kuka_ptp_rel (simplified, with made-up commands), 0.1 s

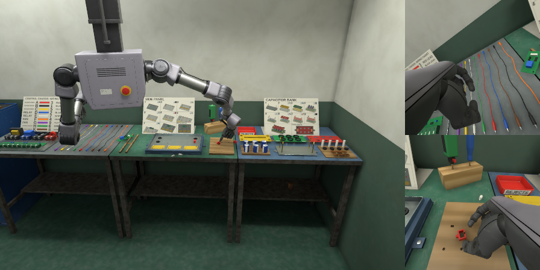R joints -33 66 76 114 -21 -3, 294 -629 836, 13 47 -87, 82 -54 -17, 18, tips 15 23 124, 22 69 125, 5 44 74, -11 40 66, -27 38 60. L joints 3 12 124 10 -90 7, 460 310 1007, 0 0 -100, -100 0 0, 9, tips 15 -30 108, 22 -63 110, 5 -44 74, -11 -40 66, -27 -38 59. Torso joints 552. Base. Camera -1312 -172 1599, 90 -18 -40, -20 -98 -1

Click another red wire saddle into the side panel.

R: PTP_REL {A1 4.58, A2 -1.54, A3 -5.59, A4 2.70, A5 -7.32, A6 -7.56}
R: GRIP(17.7)
L: PTP_REL {A1 0.03, A2 -0.05, A3 -0.03, A4 -0.03, A5 0.00, A6 -0.03}
L: GRIP(8.7)
